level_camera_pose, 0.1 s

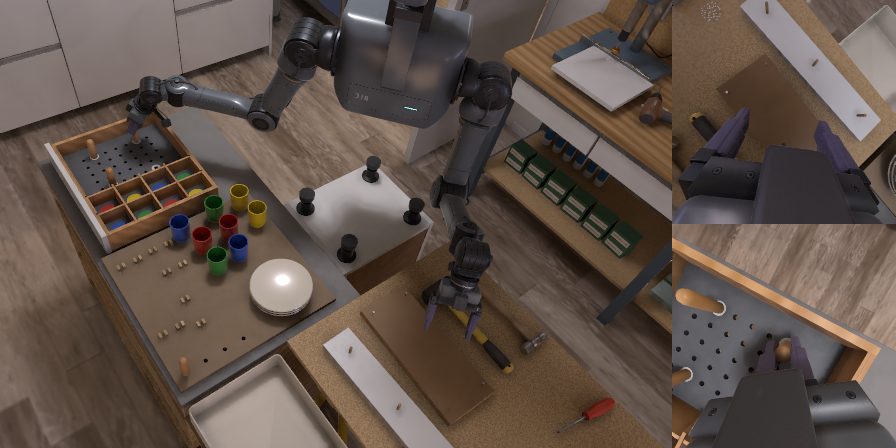R -535 1361 1441, -43 90 11, 25 0 97, 21. L 418 1227 672, -12 87 -49, -97 -1 22, 94. Camera 1443, 9 78 62, 99 -11 0
R366840610457590511525500597021 L604807418488587451403499522094

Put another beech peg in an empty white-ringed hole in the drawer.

R366841610458590511525500597000
